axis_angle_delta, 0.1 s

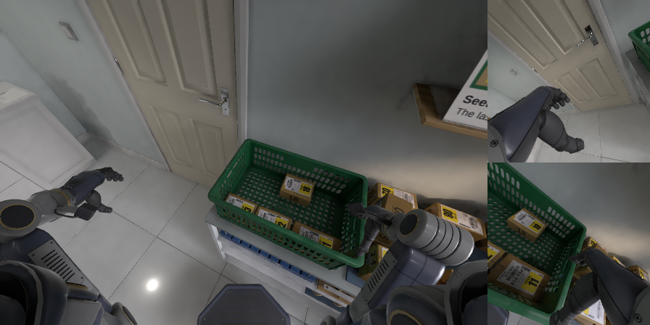R 291 -337 222, -12 7 -99, 87 -47 -14, 96, tips 15 -17 120, 21 107 124, 4 112 123, -12 112 119, -29 109 98. L 384 387 280, 24 0 -97, -97 -1 -24, 79, tips 15 0 124, 21 -94 125, 4 -94 125, -13 -94 122, -28 -95 107. Base. Head 0 50. Camera 109 0 749, 64 0 -77, 0 -100 0

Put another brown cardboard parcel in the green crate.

right position: -2.5 -5.0 0.1; rotation: -0.69 -0.72 -0.11 1.1; thumb: 0.0 0.0 0.1; index: 0.0 0.4 -0.2; middle: 0.0 0.0 0.0; ring: 0.0 0.0 0.0
left position: 0.0 0.0 0.0; gripper: 7.9; thumb: 0.0 0.0 0.0; index: 0.0 0.0 0.0; middle: 0.0 0.1 0.0; ring: 0.0 0.0 0.0; little: 0.0 -0.1 0.0
base: 0.0 0.0 0.0
